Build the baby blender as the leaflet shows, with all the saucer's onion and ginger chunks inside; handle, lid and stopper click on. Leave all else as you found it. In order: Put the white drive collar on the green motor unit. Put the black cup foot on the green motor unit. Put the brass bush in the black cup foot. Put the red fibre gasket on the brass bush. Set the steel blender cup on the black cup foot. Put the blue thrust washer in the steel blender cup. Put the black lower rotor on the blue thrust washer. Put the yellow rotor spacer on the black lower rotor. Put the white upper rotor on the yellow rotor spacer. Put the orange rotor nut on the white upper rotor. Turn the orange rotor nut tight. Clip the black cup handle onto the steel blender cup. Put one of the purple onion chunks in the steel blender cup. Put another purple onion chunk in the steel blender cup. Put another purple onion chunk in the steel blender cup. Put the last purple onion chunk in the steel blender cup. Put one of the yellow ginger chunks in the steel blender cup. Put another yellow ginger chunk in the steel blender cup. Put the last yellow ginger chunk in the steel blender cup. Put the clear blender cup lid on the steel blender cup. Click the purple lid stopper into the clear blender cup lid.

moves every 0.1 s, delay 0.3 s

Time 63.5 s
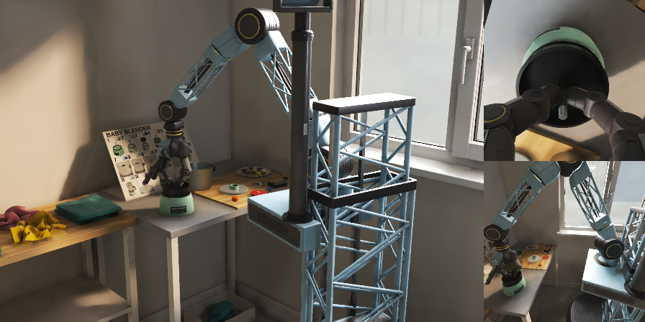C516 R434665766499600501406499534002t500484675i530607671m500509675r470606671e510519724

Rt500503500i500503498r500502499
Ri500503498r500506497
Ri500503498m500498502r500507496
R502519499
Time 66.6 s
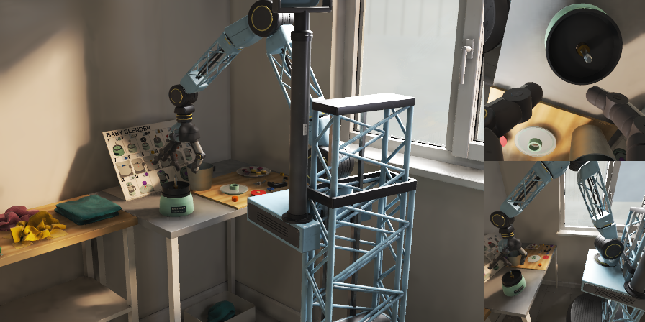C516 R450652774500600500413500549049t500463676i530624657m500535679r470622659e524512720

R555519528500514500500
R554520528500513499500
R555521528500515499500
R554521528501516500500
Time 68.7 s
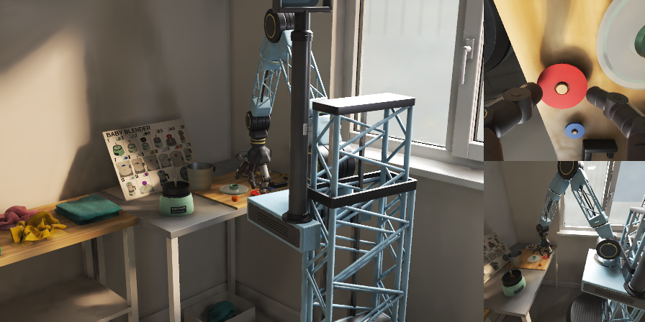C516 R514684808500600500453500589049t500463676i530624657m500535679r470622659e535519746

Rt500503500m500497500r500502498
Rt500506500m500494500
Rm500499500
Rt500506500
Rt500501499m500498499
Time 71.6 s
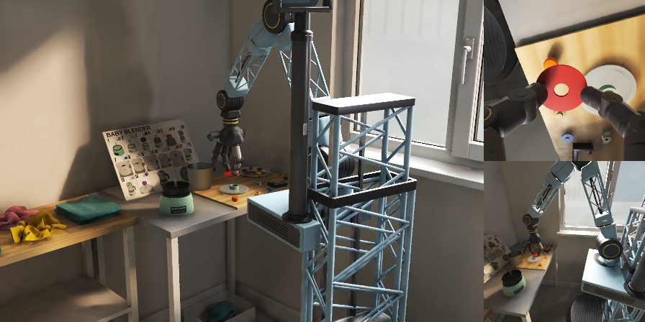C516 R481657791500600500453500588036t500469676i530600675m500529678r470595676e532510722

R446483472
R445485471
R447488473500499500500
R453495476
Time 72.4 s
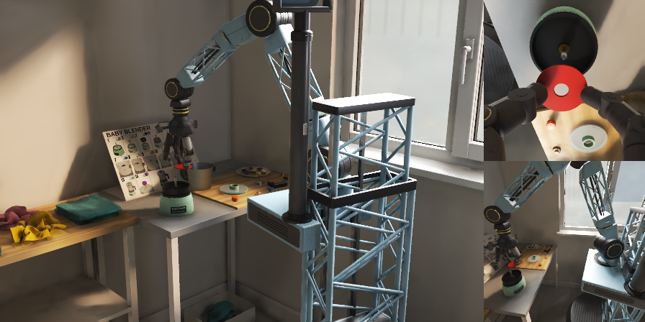C516 R435645766501600500452500588036t500469676i530600675m500529678r470595676e516513714

hold
R500500500500500501500
hold
R501501501
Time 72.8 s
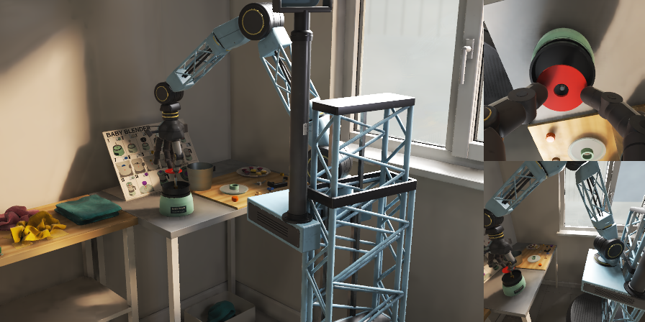C516 R432648765501600500452500588036t500469676i530600675m500529678r470595676e514515715

R504505502
R506512504
R505523504
R502532502
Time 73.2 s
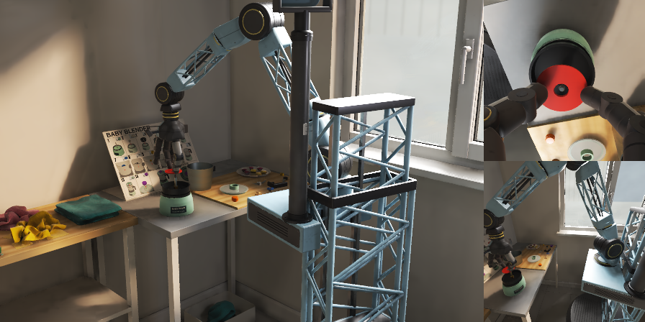C516 R433649765500600500452500588036t500469676i530600675m500529678r470595676e514515715

R500530500
R500522500
R501515500
R501510500
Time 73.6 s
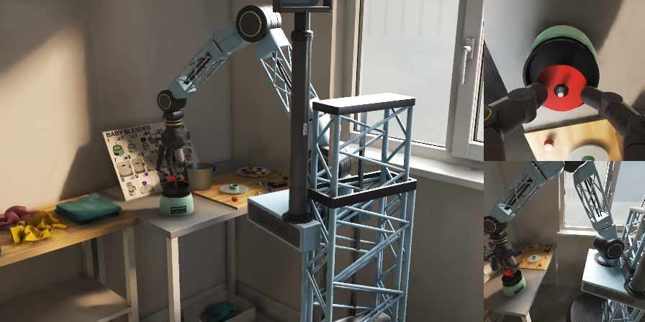C516 R434660766500600500452500588036t500469676i530600675m500529678r470595676e509518718

R501506500
hold
hold
R500503500
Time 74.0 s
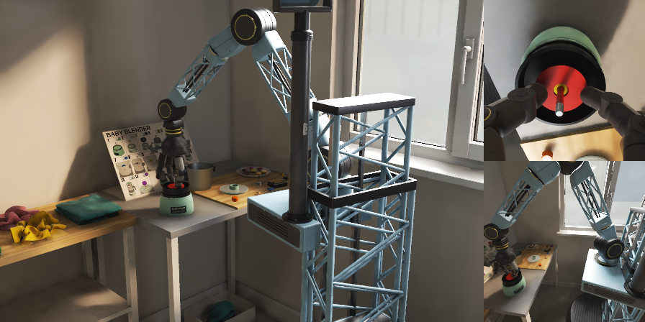C516 R434663766500600500452500588036t500469675i530600675m500529677r470595676e508519719

R500501500t500505499
R500500500t500503499i500506496m500496499r500507496
Rt500499500i500517489m500501500r500520488
Rt500496500i500518488m500504500r500521487
Rt500495501i500516489m500505501r500516490
Rt500495501i500512490m500506501r500513490
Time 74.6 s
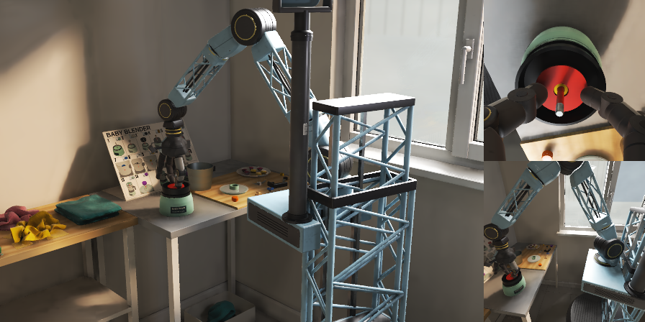C516 R434663766500600500452500588036t500469675i530602673m500529678r470598675e508519719

Rt500496501m500503501r500509492
R501497500t500497500i500504496m500501500
R500495500t500501500m500498500
R500495500t500506500m500494500r500502499
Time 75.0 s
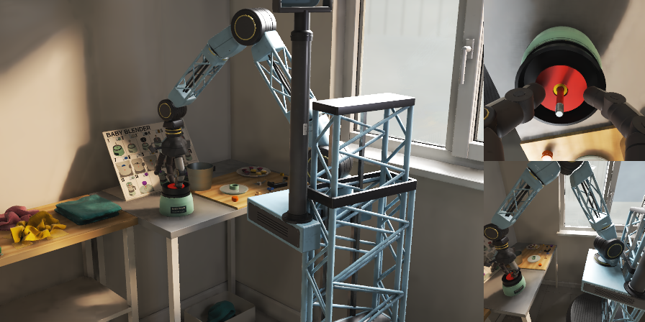C516 R434663766500600500452500588045t500465676i530622659m500534678r470620661e508519719

Rt500510500m500491500
Rt500511500m500489500
Rt500504499i500499501m500495499r500498502
Rt500501500i500501500m500499500r500499501
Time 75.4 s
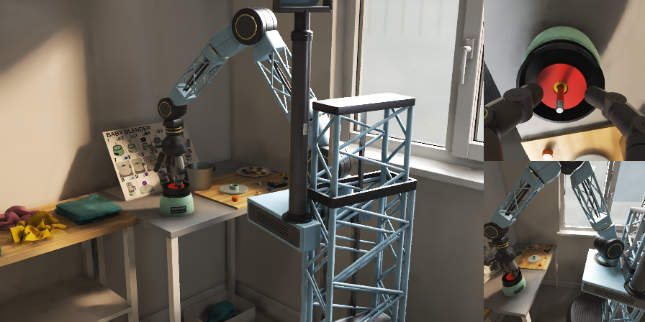C516 R434662766500600500452500588041t500466676i530624657m500531678r470625656e509518719

Rt500503500m500498500
Rt500503499i500499501m500496499
Rt500506499i500494505m500491498r500497503
Rt500502500i500499500m500499500r500500499
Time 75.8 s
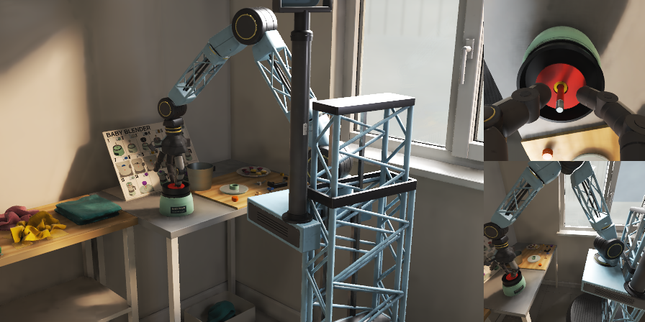C516 R434662766500600500452500588028t500473676i530625656m500524678r470624657e509518719

R500501500t500502500i500500501m500498500r500499500
R500504500t500499501i500503497m500503501r500502498
R500507500
R501510500
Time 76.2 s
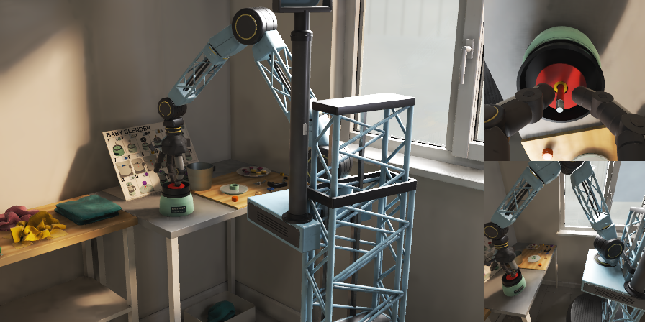C516 R434662766500600500452500588019t500477675i530623658m500519677r470623658e509519719

R501513500m500503501
R501516500
R500516500
Rm500504502
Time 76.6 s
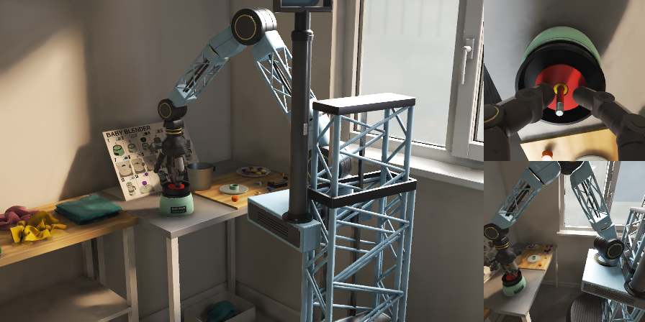C516 R434664766500600500452500588019t500477676i530624657m500520677r470625657e508519719

R500511500m500504502
Rm500503502
Rt500501500i500499502m500497500r500497502
R500510500t500502500i500497503m500496499r500494505
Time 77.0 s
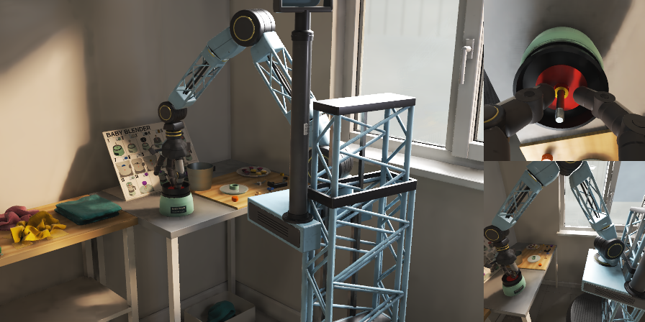C516 R434666766500600499452501588019t500478675i530624657m500520677r470625657e507520720

R500504500t500490503i500498502m500509502r500496503
R500496500t500466504i500499500m500535504r500501499
R500480500t500455502i500502498m500552502r500504497
R500465500501499500500t500454499m500549498
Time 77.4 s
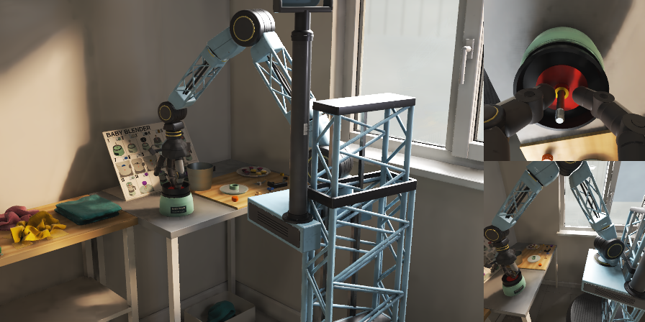C516 R434666766500600499452501588018t500478675i530622659m500519677r470620660e507520720

R501461503t500465497m500544495r500503498
R502469508500498500500t500481497m500517496
R506481520500497500500t500493498i500501500m500501499
R510491534500496500500m500494501
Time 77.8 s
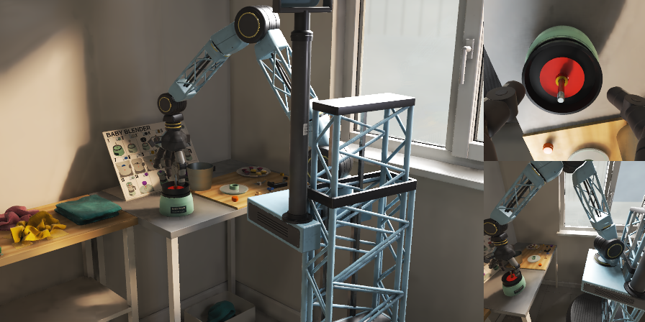C516 R434654767500600500451500587118t500431677i530624657m500573678r470625657e512516717

R514497548500496500500
R516497557500496500500t500499500
R518498560500496500500
R518497561500496500500
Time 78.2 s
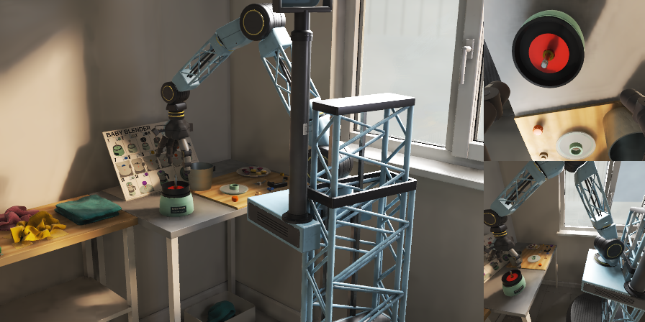C516 R438648780500600500447500585125t500426675i530625657m500574678r470625657e515516721

R518497561500495500500
R517497561500495500500
R517498558501496500500
R515499553501497500500
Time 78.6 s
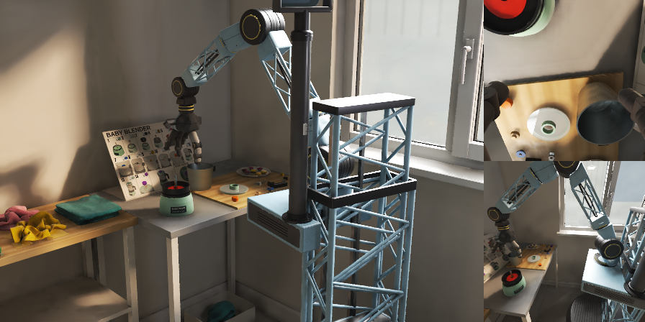C516 R445647806500600500441500581125t500424675i530625657m500573678r470625657e515521734

R512502541501497500500
R508508529501497500500
R504519514500497500500
R501528504500498500500
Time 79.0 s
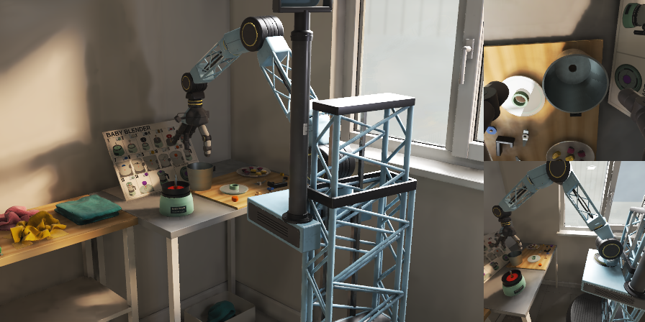C516 R451647828500600500437500577125t500424676i530625657m500573678r470625657e515527746

R500528500501498500500
R500519499
R500509499
hold
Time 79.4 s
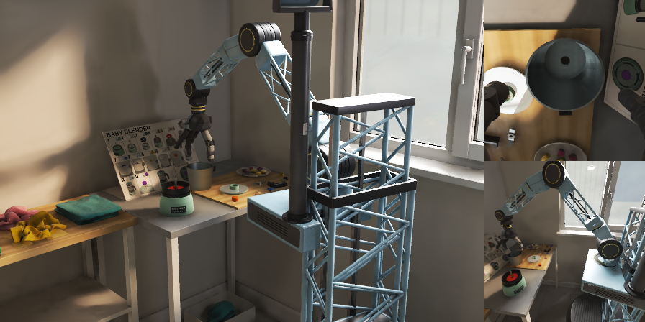C516 R452657832500600499434501575125t500424676i530625657m500573678r470625657e513532751

R500500500
hold
hold
R501505501
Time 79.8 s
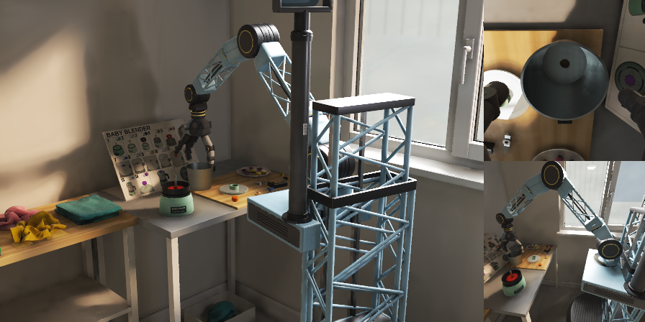C516 R452659832500600500434500575125t500424676i530625657m500573678r470625657e513532751

R501510502
R501517502
R501520501
R500518500
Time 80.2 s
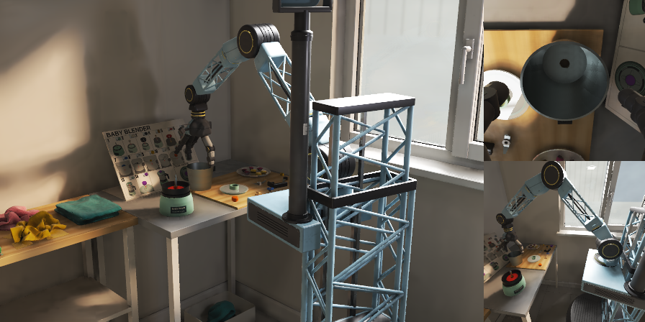C516 R453662832500600500434500575125t500424676i530625657m500573678r470625657e512533752

R500512500
R500505500
hold
hold
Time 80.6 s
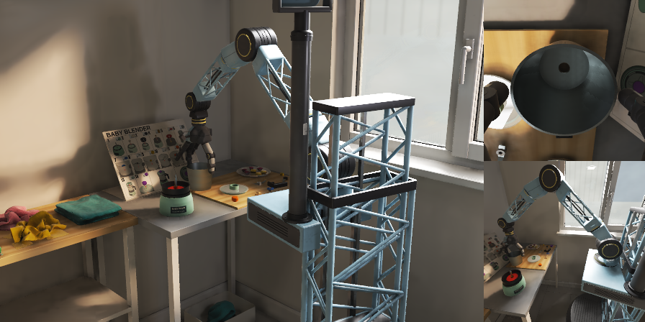C516 R453668832500600500434500575125t500424676i530625657m500573678r470625657e511536755

Rt500503500m500496500
Rt500507500m500492500
Rt500510500m500489500
Rt500510500m500494500
Rt500508500m500494500
Rt500498501i500499501m500493501
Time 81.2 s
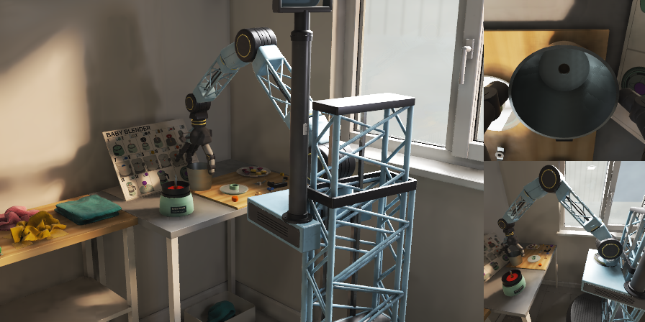C516 R453669833500600500434500575117t500428675i530625657m500568678r470625657e511536755

Rt500505502i500496504m500480501r500496503
Rt500514502i500493506m500468499r500492506
Rt500520502i500491507m500468498r500492507
Rt500524500i500490508m500466496r500492506
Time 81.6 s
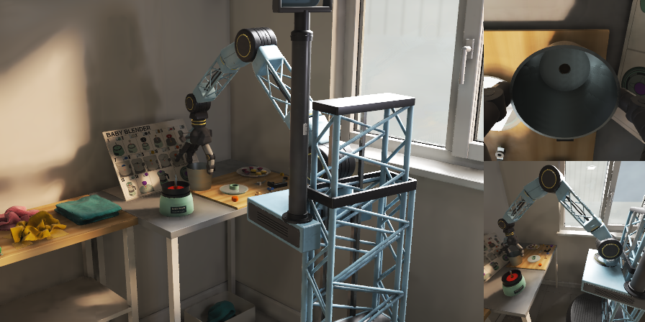C516 R453668833500600500434500575109t500430676i530624658m500563678r470624658e511536755

Ri500493505r500492506
Ri500497502r500492506
R500500500t500521500i500498501r500492505
R500496500i500497502r500492505
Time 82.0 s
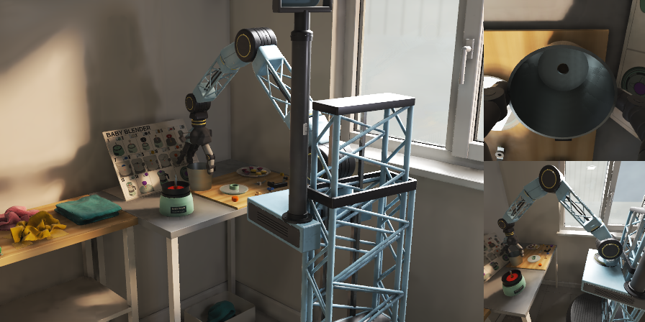C516 R453668833500600500434500575106t500432676i530611668m500561678r470615665e511536755

R500489500500501500500i500496503
R500476500500503500500i500495503r500493504
R500461500500505500500i500498501
R498450495500507500500i500501499
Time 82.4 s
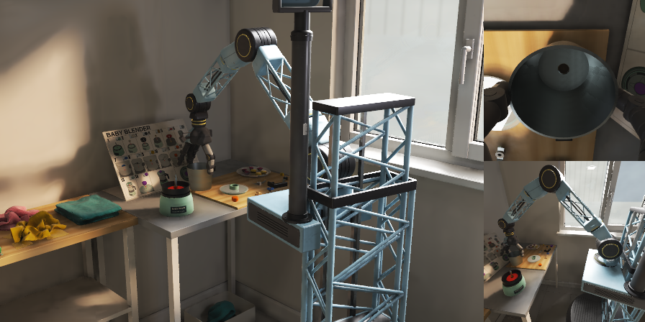C516 R453668832500600500434500575106t500432676i530608670m500562678r470605671e511535754

R496446486500508500500i500499500r500497501
R492450472500509500500
R488458457499511500500i500496502r500498501
R485467446499512500500i500495502m500465496r500497501
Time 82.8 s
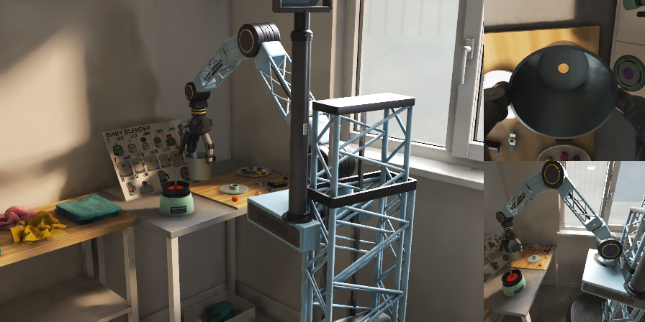C516 R452648830500600501441499581106t500432676i530605672m500562678r470599675e515528747

R483474441500511500500
R482479439500511499500i500496502r500497501
R482482438499511499500i500495502
R482485438499512500500
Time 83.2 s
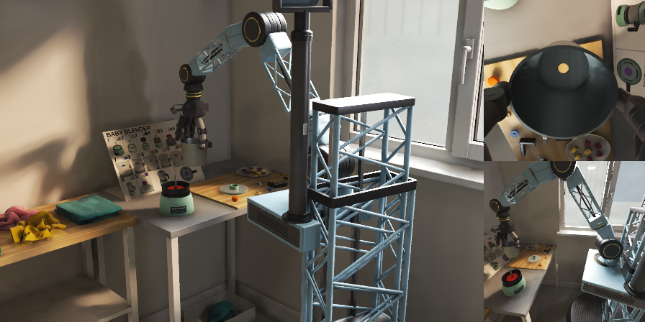C516 R447635812499600500454499589105t500433676i530600674m500561678r470596676e519518730

R482488437499514500500
R483493441499513500500
R484501448499508500500
R489507463499504500500
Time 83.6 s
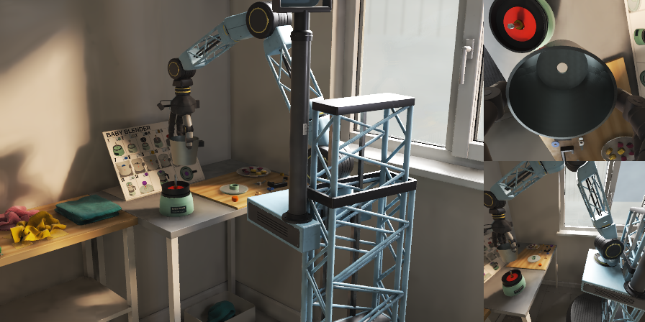C516 R438627782500600501473499596105t500431676i530595676m500560678r470595676e522512716

R495511480499503500500
R498510493
hold
R500501500500500500500
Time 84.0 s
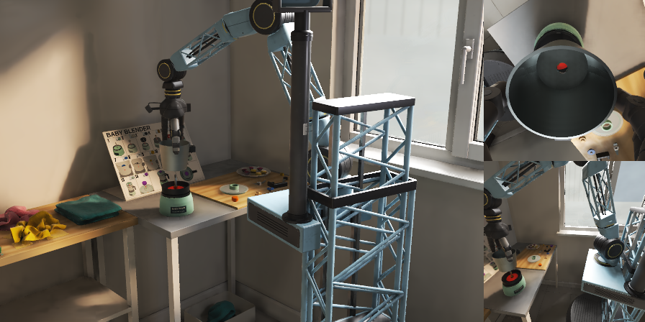C516 R433630766500600500483500598105t500431676i530594676m500560678r470595676e522510710

hold
hold
R504502502
R507507504
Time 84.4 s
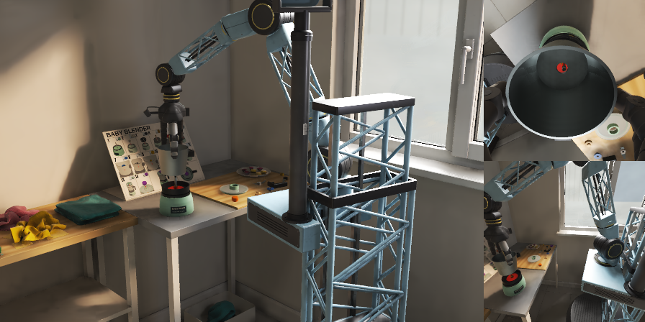C516 R433631765500600500483500599105t500431676i530594676m500560678r470595676e521510710

R506517504
R502525502
R500526500
R500520500
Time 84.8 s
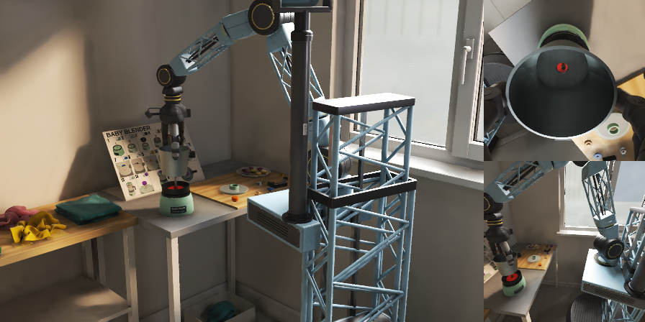C516 R435635766500600500483500599105t500431676i530594676m500560678r470595676e521511711

R501514500
R500510500
R500507499
R501506499
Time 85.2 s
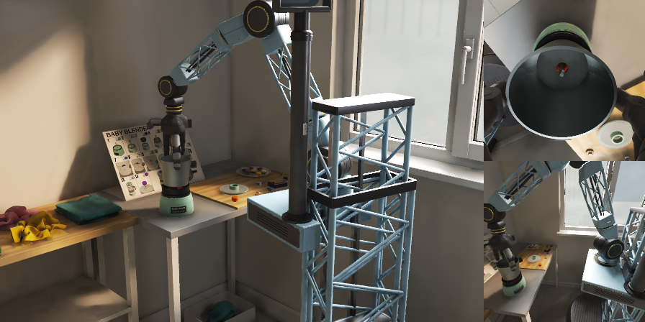C516 R435645767500600500483500599105t500431676i530594676m500560678r470595676e517513713

hold
hold
hold
hold
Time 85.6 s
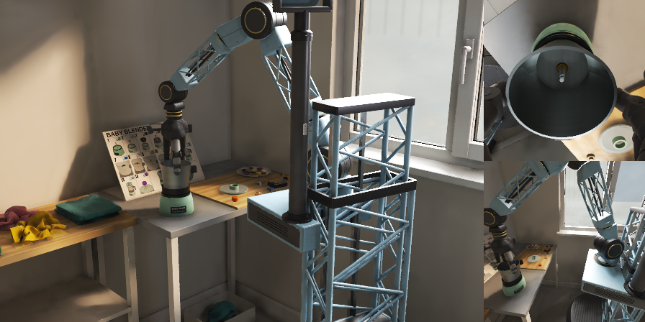C516 R435647766500600500483500599105t500431676i530594676m500560678r470595676e516514714

Rt500517501m500475499
Rt500506500m500492500
Rt500499500m500500501
Rm500501500
Rt500499500
Rt500499501
Rt500497501m500502500
Rt500491501i500510495m500508500r500510495
Rt500489500i500519489m500513500r500517491
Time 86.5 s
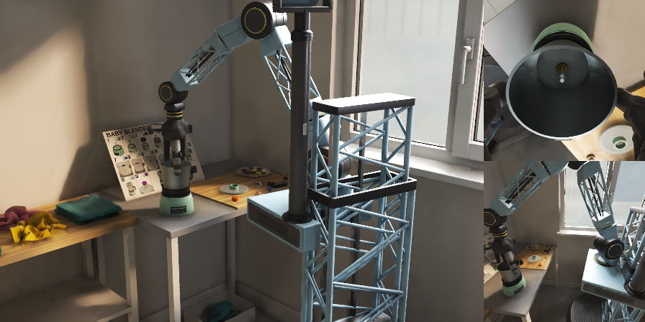C516 R435647766500600500483500599110t500429675i530594676m500563678r470595676e516514714

Ri500520489r500517490
Rt500496500i500519487r500516489
Rt500500499i500512491m500502500r500514489
Rt500502500i500508493r500511492
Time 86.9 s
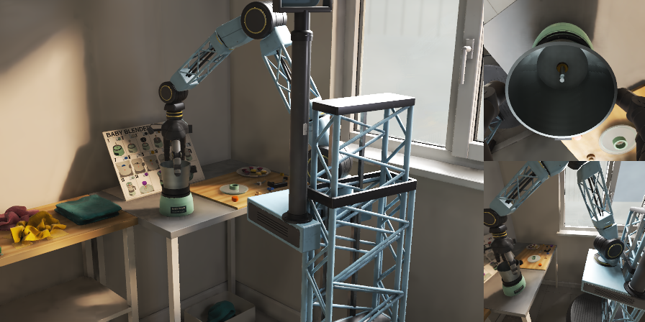C516 R435647766500600500483500599128t500420676i530607670m500572678r470606670e516514714

Ri500505496r500507494
Rt500503500
hold
Rt500503500r500505496
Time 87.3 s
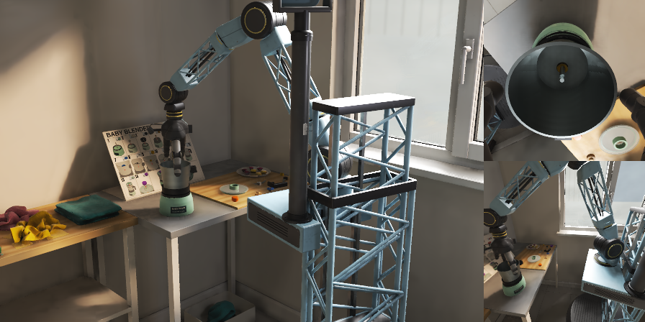C516 R435647766500600500483500599133t500419676i530623658m500576678r470624657e516514714

Rr500505496
hold
hold
R500492501
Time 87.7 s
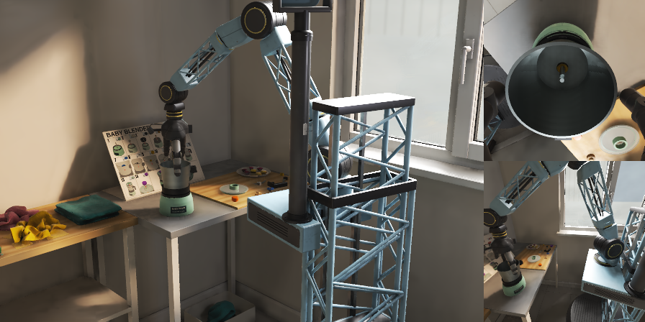C516 R435647766500600500483500599130t500422676i530624657m500576678r470621660e516514714

R500484501
R500474500500499500500
R501470500
R506477503500498500500
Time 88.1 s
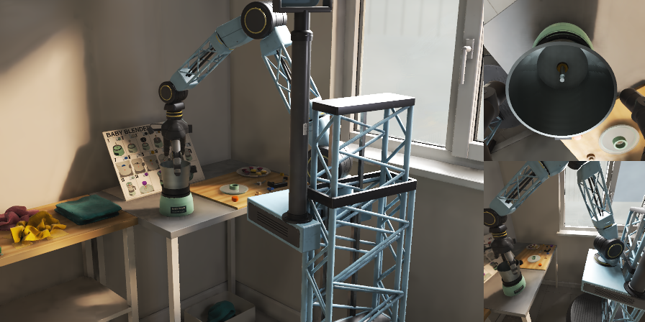C516 R435645767500600500483500599129t500423676i530624657m500576678r470624657e517513713

R513489508500498500500m500498500
R527502516500498500500t500504500m500495500
R539511523500497500500t500507500m500492500
R549518529500493500500t500510500m500490500
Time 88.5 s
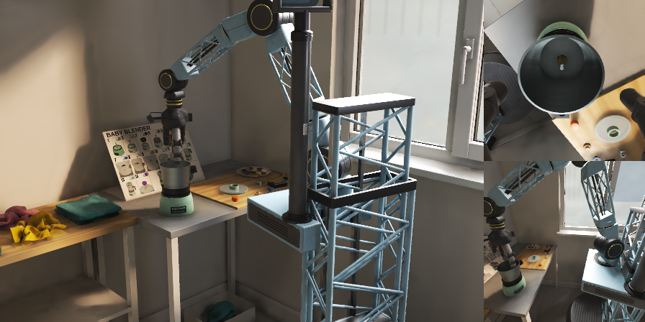C516 R437635767500600500481500598129t500423676i530624657m500576678r470625657e522510711

R554521532500490499500t500509500m500489500
R556524532500489499500t500507500m500488500e510499511
R555525532500490500500t500506500m500488500e509501512
R554525532500491500500t500506500m500488500
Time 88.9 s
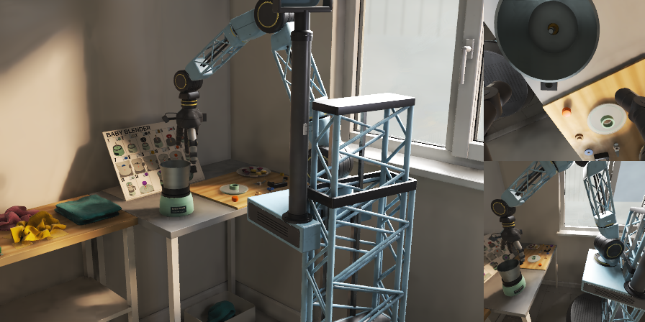C516 R454640778499600500473500596113t500430676i530624657m500566678r470625657e529509715

R555525532500492500500t500507500m500488500
R555525532500492499500t500508500m500488500
R555526531500491499500t500509500m500488500
R554527532501489500500t500509500m500488500
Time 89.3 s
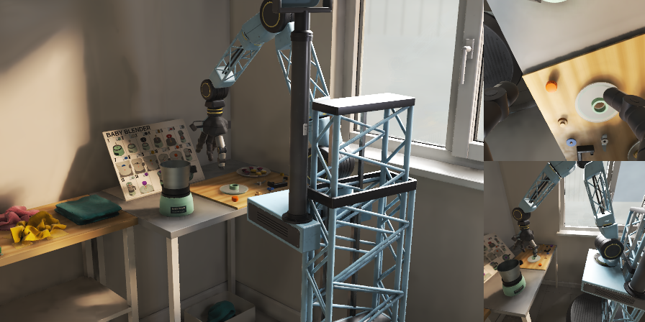C516 R477651792499600500459500591092t500437676i530624657m500552678r470625657e533510721

R554528531501489500500t500509500m500488500
R553527531500489499500t500509500m500488500
R552528531500491499500t500510500m500488500
R547528529501494500500t500511500m500488500
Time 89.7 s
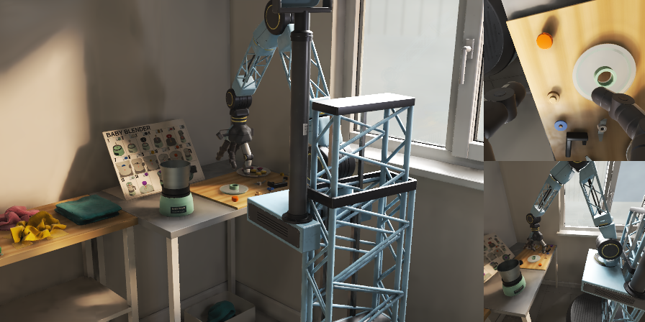C516 R503664807499600500445500583066t500447676i530624657m500537678r470625657e537513733

R541527523t500512500m500488500
R526522515501499500500t500512500m500495500
R513516508t500513500m500495500
R505507502t500513500m500497500
